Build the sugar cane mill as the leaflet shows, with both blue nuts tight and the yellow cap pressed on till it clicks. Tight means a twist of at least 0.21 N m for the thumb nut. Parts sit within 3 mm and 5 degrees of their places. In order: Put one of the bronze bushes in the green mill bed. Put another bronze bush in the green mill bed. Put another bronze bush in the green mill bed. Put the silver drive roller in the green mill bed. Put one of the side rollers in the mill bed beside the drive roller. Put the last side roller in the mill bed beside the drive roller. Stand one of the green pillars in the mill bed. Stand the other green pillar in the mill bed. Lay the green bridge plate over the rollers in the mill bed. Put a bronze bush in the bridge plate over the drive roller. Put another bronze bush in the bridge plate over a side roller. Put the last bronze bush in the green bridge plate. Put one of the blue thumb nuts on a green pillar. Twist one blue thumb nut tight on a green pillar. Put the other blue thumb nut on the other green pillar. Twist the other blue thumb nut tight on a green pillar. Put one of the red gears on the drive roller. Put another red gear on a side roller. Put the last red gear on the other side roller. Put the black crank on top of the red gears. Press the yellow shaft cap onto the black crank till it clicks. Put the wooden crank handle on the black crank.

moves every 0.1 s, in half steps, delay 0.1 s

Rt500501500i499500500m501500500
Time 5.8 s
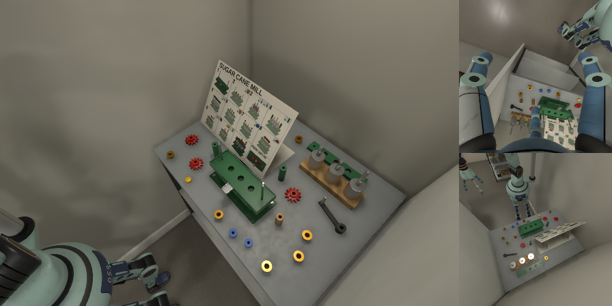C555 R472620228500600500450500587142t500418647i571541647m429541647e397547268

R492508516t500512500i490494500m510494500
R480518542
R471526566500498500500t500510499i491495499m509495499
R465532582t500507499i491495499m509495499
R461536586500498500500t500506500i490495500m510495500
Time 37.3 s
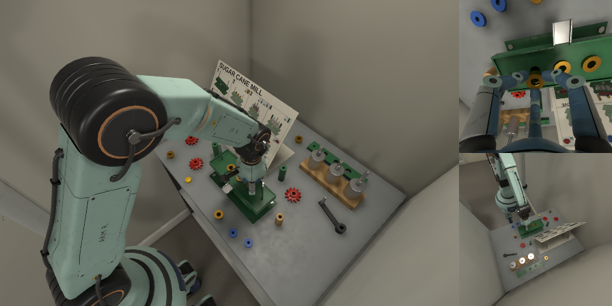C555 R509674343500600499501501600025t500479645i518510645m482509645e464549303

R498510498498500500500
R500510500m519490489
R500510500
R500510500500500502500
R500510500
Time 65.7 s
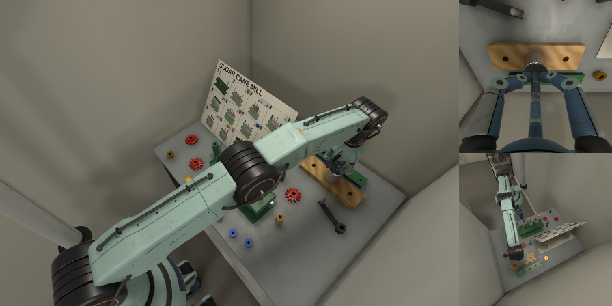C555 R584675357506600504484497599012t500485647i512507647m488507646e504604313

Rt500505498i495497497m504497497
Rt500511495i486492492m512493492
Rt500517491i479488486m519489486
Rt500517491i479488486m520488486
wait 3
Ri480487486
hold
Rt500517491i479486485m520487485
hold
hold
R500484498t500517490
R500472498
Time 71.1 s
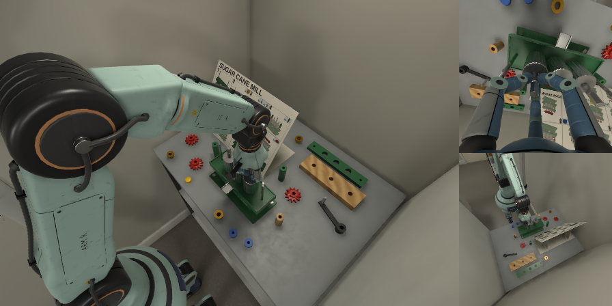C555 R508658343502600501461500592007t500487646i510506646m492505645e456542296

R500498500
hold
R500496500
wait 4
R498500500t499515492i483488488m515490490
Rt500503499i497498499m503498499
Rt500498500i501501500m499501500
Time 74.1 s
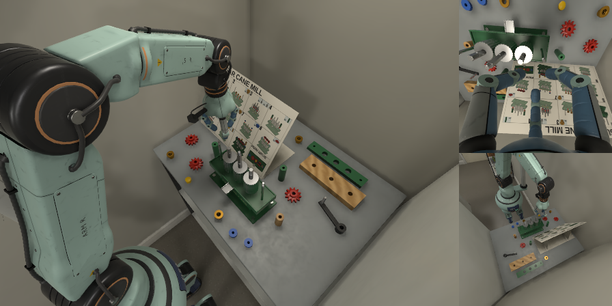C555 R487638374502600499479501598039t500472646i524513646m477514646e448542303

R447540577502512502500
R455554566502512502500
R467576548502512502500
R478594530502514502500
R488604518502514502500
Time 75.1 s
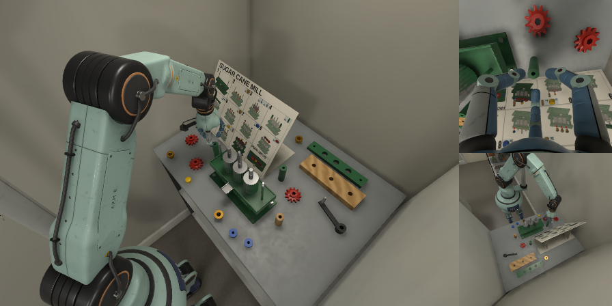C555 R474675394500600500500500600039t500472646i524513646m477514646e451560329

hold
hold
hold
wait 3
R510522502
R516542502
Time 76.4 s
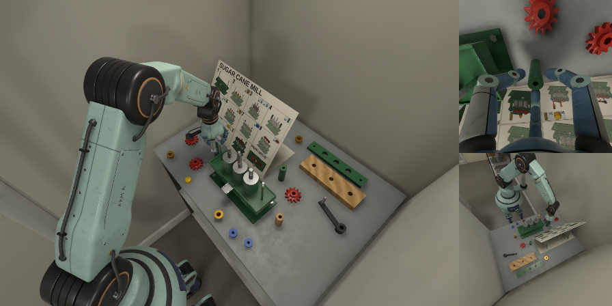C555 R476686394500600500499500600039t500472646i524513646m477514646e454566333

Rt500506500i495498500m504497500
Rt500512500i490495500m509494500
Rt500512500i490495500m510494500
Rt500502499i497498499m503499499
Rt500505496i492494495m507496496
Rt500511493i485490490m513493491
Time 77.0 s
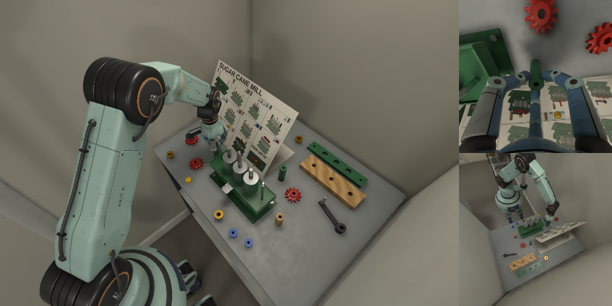C555 R476686394500600500499500600023t500481647i518511647m484509647e454566333

Ri486491492m512493493
Rm511494494
hold
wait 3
R500496500
hold
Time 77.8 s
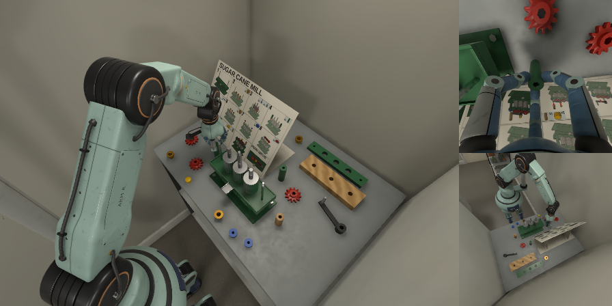C555 R476686394500600500499500600020t500482645i517510646m485508645e454566334

hold
Ri487490492m510495495
hold
R500494500
R500470500500502500500
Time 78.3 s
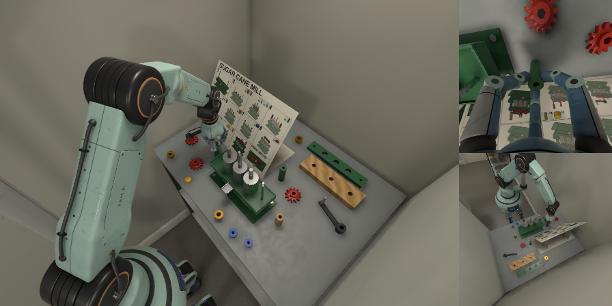C555 R476686394500600500499500600020t500482645i517510646m485508645e454566333

R500442500500504500500
R500414498500506500500t500511495i486489491m511494494
R500400498500508502500t500513494i484488490m513493493
R500396498500508502500t500515493i482487488m515492491
R502398496500508502500t500515492i481486487m516491490
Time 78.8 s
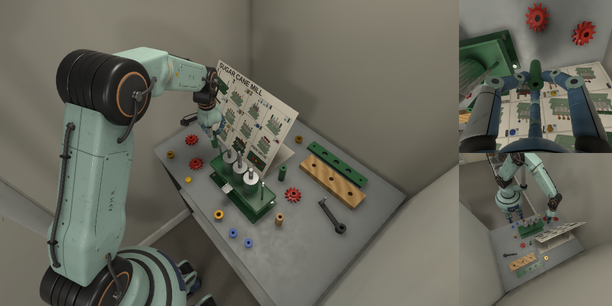C555 R476666394499600500504500600020t500482645i517509646m485508645e451558326

R502400492500508500500m516492491
R504406484500508500500
R510414472500508502500
R516424456498508502500
R519426444498508502500
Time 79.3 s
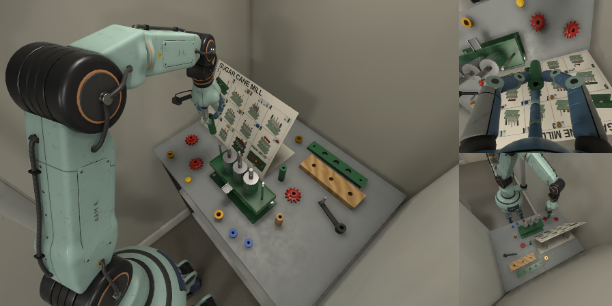C555 R477641389499600501512499599020t500482645i517509645m486508644e448548315

R521430438500508502500
R521448442500506500500
R519472452498504500500m514491492
R512504472498504500500
R506524490
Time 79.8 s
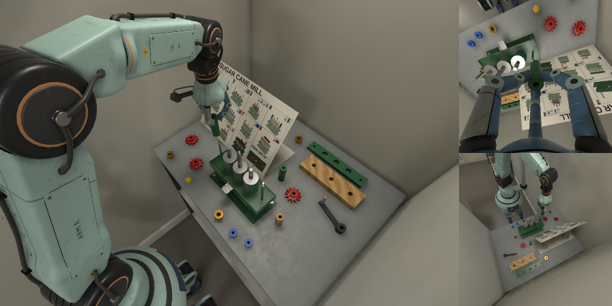C555 R483628374498600501518499598020t500482645i517509645m486508644e446541301

R502522498
hold
hold
hold
R500500500
R502504500
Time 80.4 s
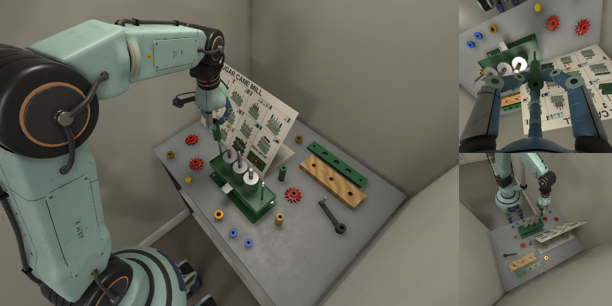C555 R483632374498600501518500598020t500482645i517509645m486508644e446541301

R502508500498500502500
R502508500
R502508500
R502508500
R500508500
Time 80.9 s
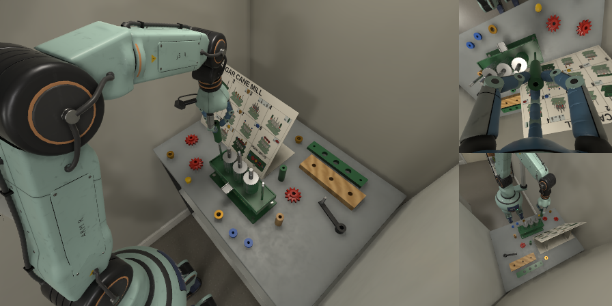C555 R484634374497600500518501598020t500482645i517509645m486508644e447542302

R500508500
R500510500
R500510498
R500508498t501516492i480485486m513492493
R500508500
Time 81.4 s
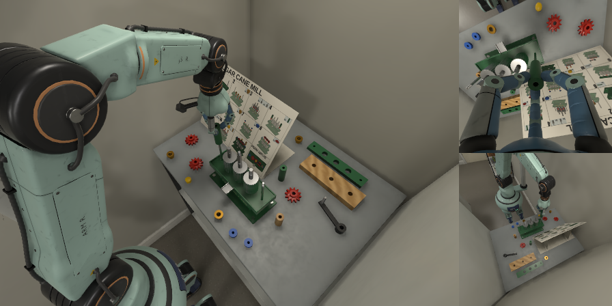C555 R484637374497600500518501598020t500482645i517509645m486508644e447542303

R500506500
hold
hold
hold
R500520500
R500544500
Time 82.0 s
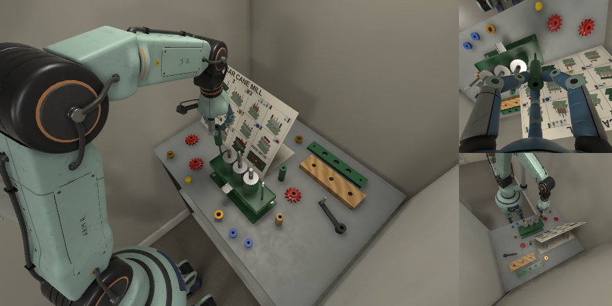C555 R484638374497600500518501598020t500482645i517509645m485508644e448542303

R500554500498500500500
R498552500
R498552500
R500552498
R500550498
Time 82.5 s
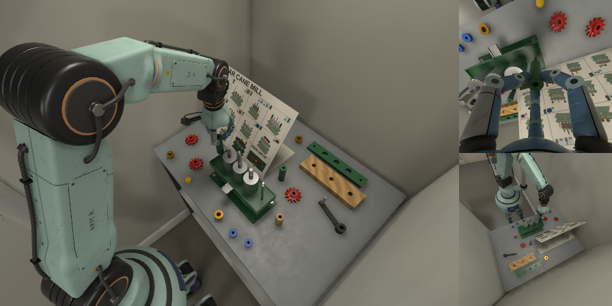C555 R483652374497600499518502598020t500482645i517509645m485508644e450545309

R500548498
R500536498
R500524498t501512494i485489490m510493495
R498512498t500504498i495496497m503498498
Rt500499500i501500500m499500500
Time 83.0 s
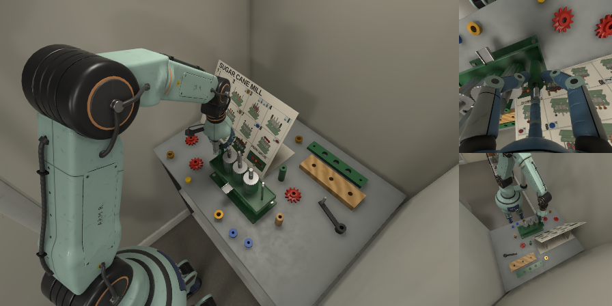C555 R484663374497600499518501598020t500482645i517509645m485508645e453549313

Rt500497500i502501500m497501500
Rt500496500i503501500m497501500
Rm498501500
Rt500499500
Rt500498501i501501501m498502501
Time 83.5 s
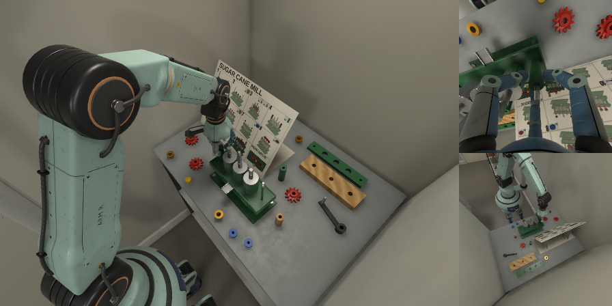C555 R483664373497600499518501598029t500477645i521511646m482510645e453549313

R502496500t500498501i501502501m497502501
R502476500t500498501m497502501
R500454502t500497500i502502500m496503501
R500438500t500497500
R504434500i502501500
R520428500500496500500
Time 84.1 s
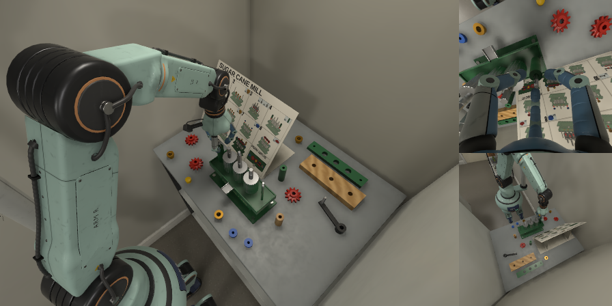C555 R484655374497600499518501598037t500473646i523513647m477513646e451546310

R538432498500490500500
R564462493500486500500
R586498489500482500500
R596526487500480498500
R598538483500480498500
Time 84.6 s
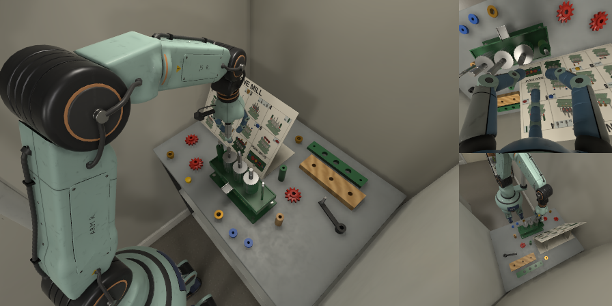C555 R497643372497600500508501600039t500473646i524514647m477514647e454546307

R594550477500480498500
R590558475500480496500
R586562475500480496500
R584564477502480498500
R580570479502480498500
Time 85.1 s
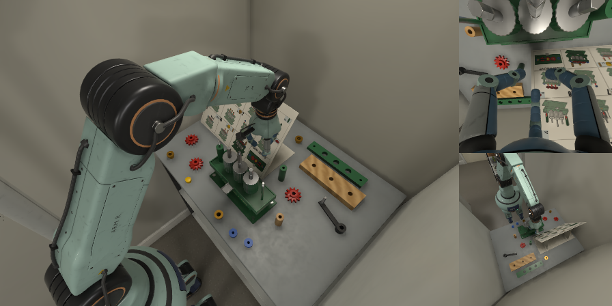C555 R522656366498600499489501599039t500473646i524514647m476514647e469555311

R572572483500480496500
R548566491500486496500
R522552498500492498500
R506530500
hold
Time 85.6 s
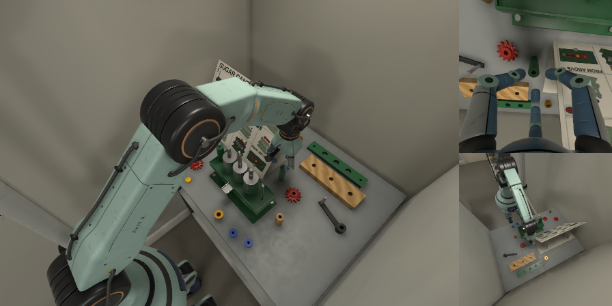C555 R538674363499600499474501597039t500473646i524514647m476514647e481567315

hold
hold
R506520504502498498500
R510542506
R508548504
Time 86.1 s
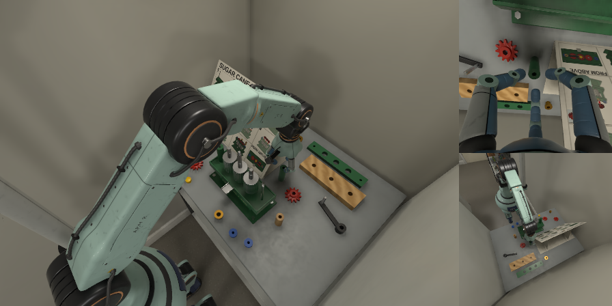C555 R538677363500600500473500596039t500473646i524514647m476514647e482569316

R504542500
R500524500
hold
R500500500
Rt500505500i495497500m505497500
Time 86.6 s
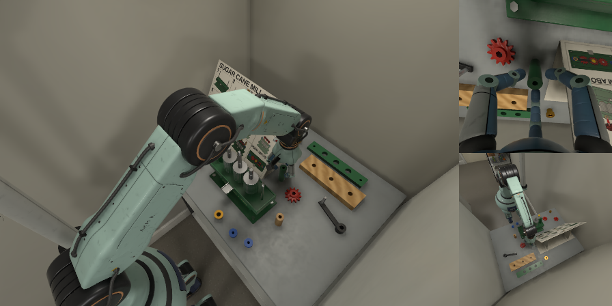C555 R539685363501600500473500596039t500473646i524514647m476514647e484573318

Rt500511500i490494500m510494500
Rt500511500i489494500m510494500
Rt500502499i496498498m504498498
Rt500506496i491494494m509495494
Rt500513492i483489488m516490489
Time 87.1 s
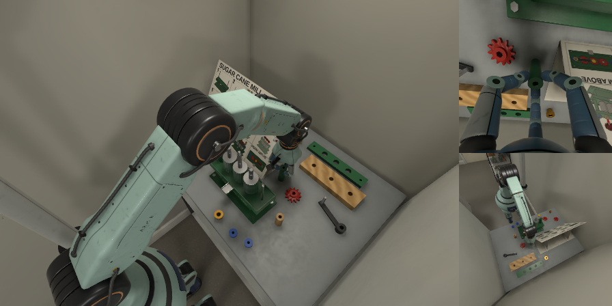C555 R539685363501600500473500596022t500480647i517510647m484509646e484573318

Rt500512495i486491492m513492493
Ri487492493m512493494
Rt500510495
hold
hold
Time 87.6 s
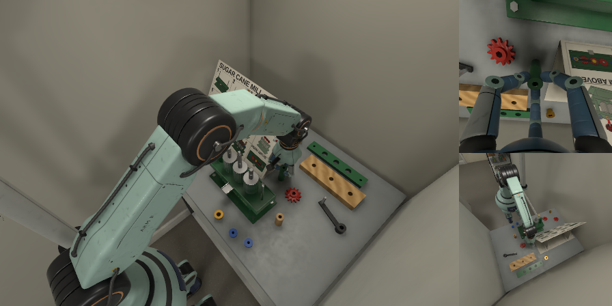C555 R539686363501600500473500596020t500481646i516509645m485509645e485573318

R498470500
R498440498500496500500
R496414492500492500500
R490402484500488500500
R482398470500486500500t500512494i485490491m514492492
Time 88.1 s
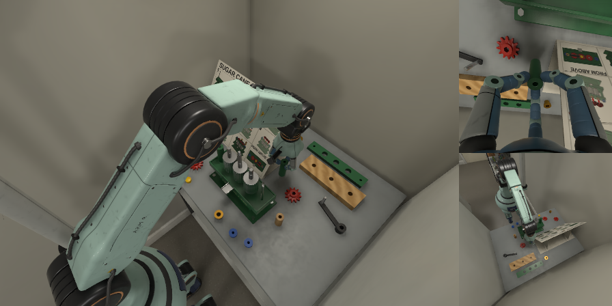C555 R539672362501600500469500595020t500481645i516509645m485508645e481568315

R476404458500486500500t500514493i483489489m516491490
R469408452500486500500t500516492i481488488m518489489
R465410450498486500500
R463412448498486500500
R461412446498486500500
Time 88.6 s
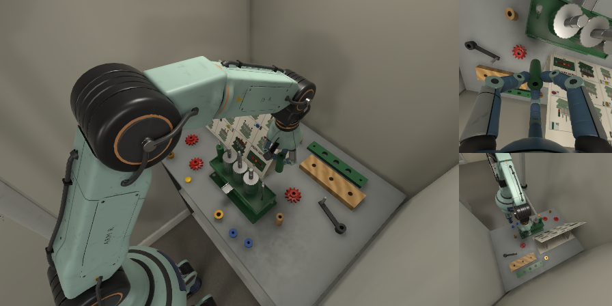C555 R531647350502600501457500590019t500481645i516509645m485508645e469551303

R459416442498486500500
R455426440498486500500
R455448442498488500500
R459472448498490500500
R474502466498492502500
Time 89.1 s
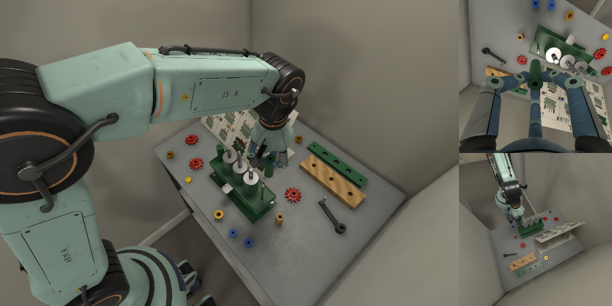C555 R519628335503600501446501584019t500481645i515509645m485508645e452539288

R490522486
R500520498
hold
R498498500
hold
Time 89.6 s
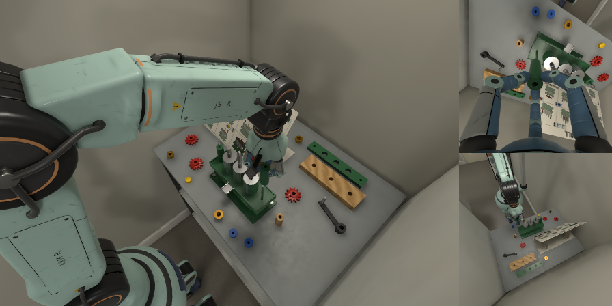C555 R517631332502600500444501583019t500481645i515509645m485508645e450537286

hold
hold
R500500500
R500500500
R500500500
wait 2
R500500500i482487488m517489490
R500504502
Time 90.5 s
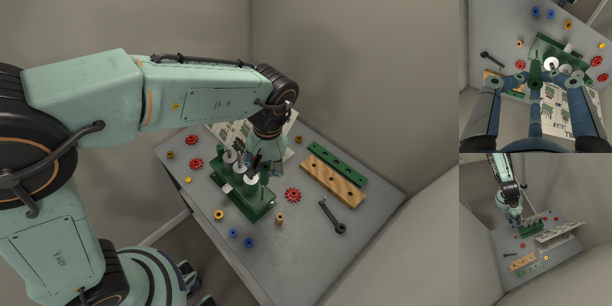C555 R517632332502600500444501583019t500481645i515509645m485508645e450537286

R500508504
R498510504
R498508502
R500508500500500502500
R500508500
